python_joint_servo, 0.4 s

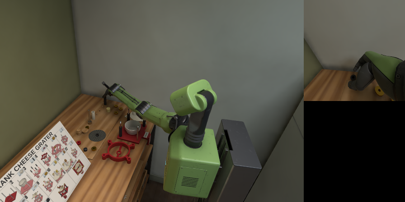R joints 51 47 35 -50 90, 591 -739 957, 62 -16 -76, -25 -97 0, 22, tips 15 21 124, 15 72 125, 7 44 74, -10 40 66. Torso joints 674. Base. Camera 190 594 1849, 3 -83 -56, -99 -10 9
arm.servo_j([0.891, 0.828, 0.608, -0.868, 1.576])
arm.gripper.move(0.022)
arm.move_thumb(0.015, 0.021, 0.124)
arm.move_index(0.015, 0.072, 0.125)
arm.move_middle(0.007, 0.044, 0.074)
arm.move_ring(-0.010, 0.040, 0.066)
torso.move(0.674)
base.move(0.000, 0.000, 0.000)

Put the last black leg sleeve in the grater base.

arm.servo_j([0.894, 0.817, 0.539, -0.793, 1.564])
arm.move_index(0.015, 0.071, 0.125)
arm.move_middle(0.006, 0.043, 0.074)
arm.move_ring(-0.010, 0.040, 0.065)
